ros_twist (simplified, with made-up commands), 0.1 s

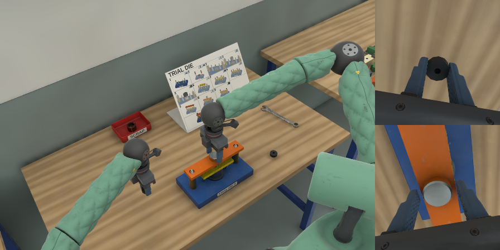R 606 67 146, 0 0 -100, -99 -17 0, 54. L 614 354 100, 0 0 -100, -98 -18 0, 29. Base. Camera -199 480 1147, 68 -27 -68, -42 -91 -7

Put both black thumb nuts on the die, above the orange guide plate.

right_twist: {linear: {x: 0.001, y: -0.004, z: -0.002}, angular: {x: 0.00, y: 0.00, z: 0.00}}
right_gripper: {position: 0.063}
left_twist: {linear: {x: 0.000, y: 0.000, z: 0.000}, angular: {x: 0.00, y: 0.00, z: 0.00}}
left_gripper: {position: 0.000}
cmd_vel: {linear: {x: 0.000, y: 0.000}, angular: {z: 0.00}}
